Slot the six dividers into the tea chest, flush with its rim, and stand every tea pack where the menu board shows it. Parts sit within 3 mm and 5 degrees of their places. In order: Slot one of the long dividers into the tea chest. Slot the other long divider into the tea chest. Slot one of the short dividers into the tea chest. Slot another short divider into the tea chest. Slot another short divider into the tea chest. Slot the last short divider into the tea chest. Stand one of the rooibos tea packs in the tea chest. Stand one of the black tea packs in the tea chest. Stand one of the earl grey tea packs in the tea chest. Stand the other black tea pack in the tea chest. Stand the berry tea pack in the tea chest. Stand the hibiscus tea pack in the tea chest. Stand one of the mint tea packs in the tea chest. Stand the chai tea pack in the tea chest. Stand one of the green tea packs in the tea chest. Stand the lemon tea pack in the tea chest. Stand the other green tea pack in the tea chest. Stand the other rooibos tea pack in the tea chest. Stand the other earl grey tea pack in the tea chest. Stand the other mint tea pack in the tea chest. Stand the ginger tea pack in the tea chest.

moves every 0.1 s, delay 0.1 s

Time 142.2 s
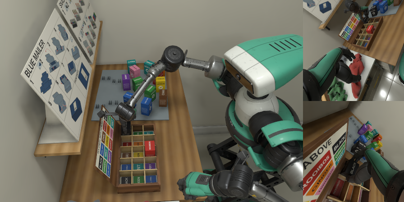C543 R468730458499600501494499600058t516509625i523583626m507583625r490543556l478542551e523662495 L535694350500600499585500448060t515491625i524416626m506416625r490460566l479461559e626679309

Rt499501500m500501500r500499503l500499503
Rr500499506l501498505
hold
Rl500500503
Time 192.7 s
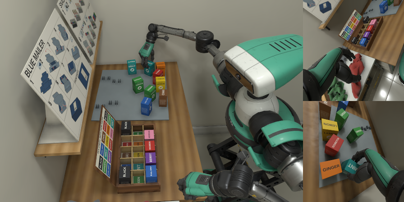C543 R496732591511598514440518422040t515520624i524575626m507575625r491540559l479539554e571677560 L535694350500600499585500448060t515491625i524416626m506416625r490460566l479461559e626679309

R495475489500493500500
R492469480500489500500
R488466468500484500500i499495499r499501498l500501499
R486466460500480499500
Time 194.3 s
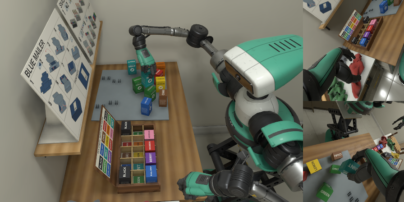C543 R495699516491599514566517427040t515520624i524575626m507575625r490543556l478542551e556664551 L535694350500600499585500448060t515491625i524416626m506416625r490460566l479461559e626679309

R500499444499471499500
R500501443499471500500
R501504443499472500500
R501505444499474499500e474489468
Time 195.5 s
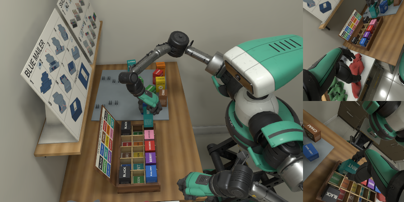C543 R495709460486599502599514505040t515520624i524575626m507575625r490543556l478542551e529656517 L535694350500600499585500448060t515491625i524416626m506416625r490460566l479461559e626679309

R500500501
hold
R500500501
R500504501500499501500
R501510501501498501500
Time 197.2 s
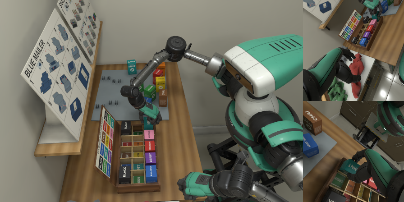C543 R495729460485599502599515507040t515520624i524575626m507575625r490543556l478542551e527664517 L535694350500600499585500448060t515491625i524416626m506416625r490460566l479461559e626679309

R501508500t500502500i500499500m500499500
Rt500499500i500501500m500501500
Rt500499500i500502500m500502500
Rt500499500i500502500m500502500
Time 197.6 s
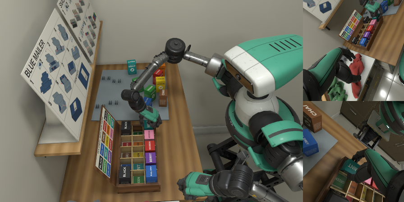C543 R495732460485599502599515507043t515518624i524576626m506576625r490543556l478542551e527665517 L535694350500600499585500448060t515491625i524416626m506416625r490460566l479461559e626679309

Rt500498500i500503500m500503500
hold
Rt500498500
Rr500499502l500499501
Rr500498506l501498505
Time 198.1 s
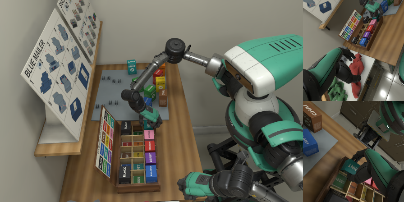C543 R495732460485599502599515507048t515516624i524579625m506579625r490543556l478542551e527665518 L535694350500600499585500448060t515491625i524416626m506416625r490460566l479461559e626679309

Rr500499504l500498504
Rr500497504l501498504
Rr500498504l501498503
R500498500l501499503
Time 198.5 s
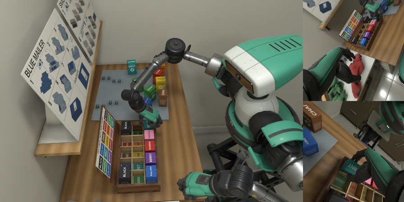C543 R495732460485599502599515507048t515515624i524579625m506579625r490540561l479539556e527665518 L535694350500600499585500448060t515491625i524416626m506416625r490460566l479461559e626679309

R500492500500501500500e501495500
R500484501500503499500r500500502l500500501e503492502
R503476507500508499500l500500501e507490510
R506472515500515499500t500497500i500502500m500502500r500501501e512489520
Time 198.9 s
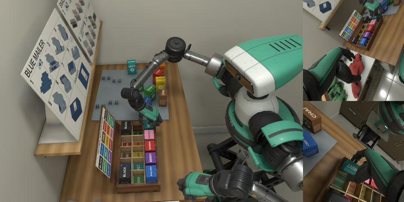C543 R495727460486599502599514503049t515515624i524579625m506579625r490539565l479538558e529662519 L535694350500600499585500448060t515491625i524416626m506416625r490460566l479461559e626679309

R509471525499522498500t500491500i500508500m500508500r500501501l500501501e517493530
R511473531499527497500e524496537
R513479535499529497500e528500540
R513487535499529498500e531505540
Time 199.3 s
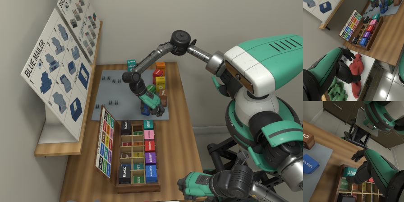C543 R499715472489599506595512470063t515508624i524586626m506586625r490540566l479539559e538660534 L535694350500600499585500448060t515491625i524416626m506416625r490460566l479461559e626679309

R512495535499529498500e533509538
R513502535499529498500e537513537
R513506534498529498500e538518534
R513506534498529498500e542520531
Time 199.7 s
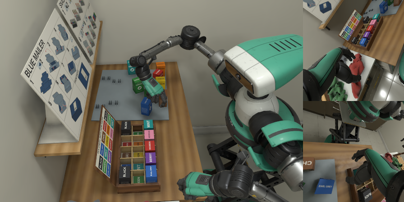C543 R505714487494600507573509432065t515507624i524587626m506587625r490540566l479539559e554666550 L535694350500600500585500448060t515491625i524416626m506416625r490460566l479461559e626679309

R513506535498529498500
R513506535498529499500
R512507537498529499500
R511509540498528499500
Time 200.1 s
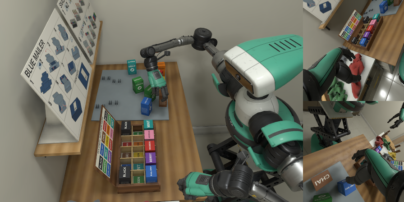C543 R511717501499600505538505407065t515507624i524587626m506587625r490540566l479539559e574677560 L535694350500600500585500448060t515491625i524416626m506416625r490460566l479461559e626679309

R510512539498526500500
R508514535498523500500
R505515526499516500500
R502513515499510500500
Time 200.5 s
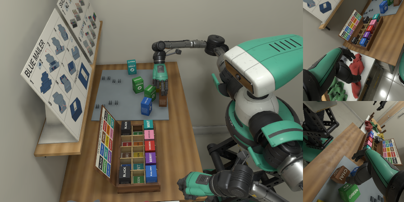C543 R515722517500600501502501400065t515507624i524587626m506587625r490540566l479539559e591687563 L535694350500600499585500448060t515491625i524416626m506416625r490460566l479461559e626679309

R501508506500505500500
hold
R500500500
hold
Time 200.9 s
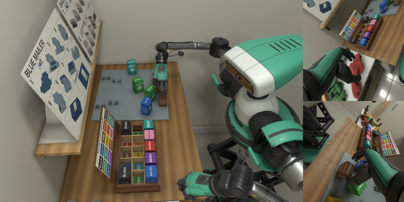C543 R516725520500600501495501400065t515507624i524587626m506587625r490540566l479539559e593688563 L535694350500600499585500448060t515491625i524416626m506416625r490460566l479461559e626679309

R500501500
R500505500
R500511499e500505499
R500515499e500506499
R500516500t500503500i500498500m500497500e502501500
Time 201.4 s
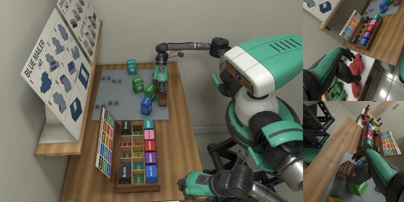C543 R516729519501600501495501400065t515507624i524587626m506587625r490540566l479539559e593690562 L535694350500600499585500448060t515491625i524416626m506416625r490460566l479461559e626679309

R501513500t500505500i500499500m500498500e502500500
R500507500500501500500t500509500i500497500m500496500r500500498l500500498
R500503500t500501500i500499500m500499500r499500500l501500500
Ri500498500m500499500r500500501l500500501
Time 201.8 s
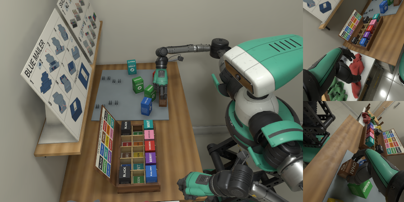C543 R516733519501600501495501400056t515513624i524585625m506584625r490540565l478539558e593690562 L535694350500600499585500448060t515491625i524416626m506416625r490460566l479461559e626679309

Rr500500501
Rt500504500i500495500m500495500
Ri500495500
Rt500505500i500495500m500495500
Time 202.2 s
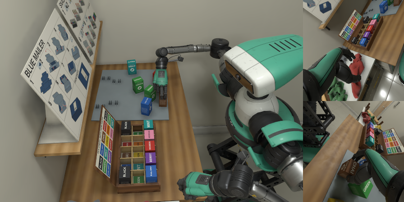C543 R516734519501600501495501400054t515512624i524581626m506581625r490540566l478539560e593690562 L535694350500600499585500448060t515491625i524416626m506416625r490460566l479461559e626679309

Rt500501500i500499500m500499500
Rt500505500i500498500m500498500r500500499l501500499
Rt500510499i500496500m500496499r500500497l501500497
Rt501511499
Rt501511499i499494500m500494499r500500497l501500497
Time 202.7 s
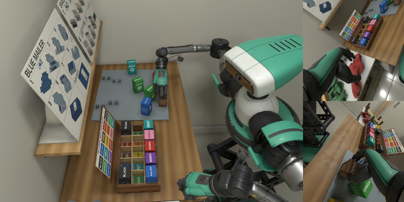C543 R516734519501600501495501400050t515515624i524579626m506579625r490540564l479539557e593690562 L535694350500600499585500448060t515491625i524416626m506416625r490460566l479461559e626679309

Ri499494499m500493499r500500497l501500497
Rr500500497
Rm500494499r500500497l500500498
R500496499r500500497l500500498
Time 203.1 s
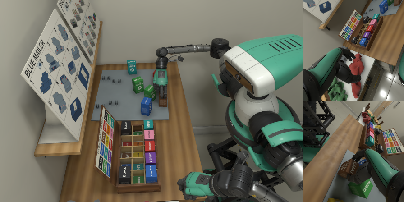C543 R516734519501600501495501400049t515514625i524578625m507578625r490540560l479539554e593690562 L535694350500600499585500448060t515491625i524416626m506416625r490460566l479461559e626679309

R500488499
R499479492r500501498l500501498
R497472482
R493468470500499500500
